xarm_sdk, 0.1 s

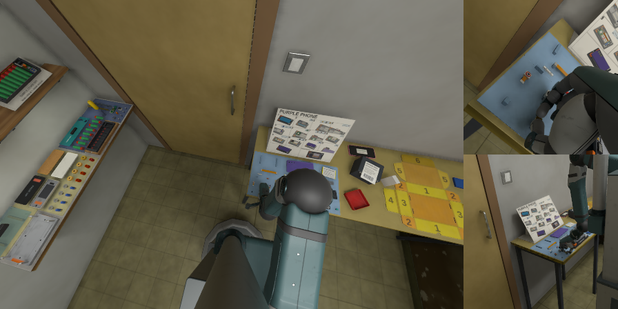R 62 420 9, 1 0 -100, 3 100 0, 0, tips 18 35 106, 19 55 108, 7 44 71. Base. Head 100 66. Camera -71 232 908, -7 40 -91, 98 18 0
arm.set_servo_cartesian([61.9, 419.6, 8.9, -179.8, 0.3, 178.1])
arm.set_gripper_position(0)
arm.move_thumb(17.9, 34.5, 106.2)
arm.move_index(19.1, 55.2, 108.2)
arm.move_middle(6.6, 43.7, 70.6)
base.move(0.0, 0.0, 0.0)
head.move(100.4, 65.9)

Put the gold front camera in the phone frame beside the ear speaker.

arm.set_servo_cartesian([62.0, 424.9, 26.7, -179.8, 0.2, 178.1])
arm.set_gripper_position(1)
arm.move_thumb(17.6, 37.3, 105.0)
arm.move_index(19.1, 51.2, 106.2)
arm.move_middle(6.6, 43.7, 67.6)
head.move(100.2, 65.9)
